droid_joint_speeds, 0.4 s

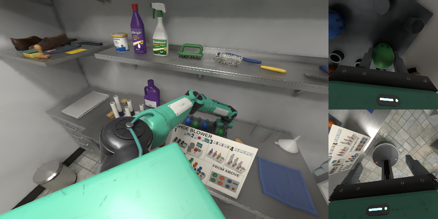R joints 111 25 -92 106 -70 91 -99, 499 -39 457, 0 0 -100, 0 -100 0, 110. L joints 73 31 -108 39 102 -62 65, 739 419 34, 0 0 -100, 85 -53 0, 48. Torso joints 863. Base. Head 65 40. Camera 94 78 763, 32 69 -65, 91 -42 0

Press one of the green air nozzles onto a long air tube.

[0.00, 0.00, 0.00, 0.00, 0.00, 0.00, 0.00, 0.00, 0.11, 0.11, 0.00, 0.21, -0.06, -0.06, 0.12, 0.65, 0.000, 0.000, 0.000, 0.000, 0.00, 0.00]
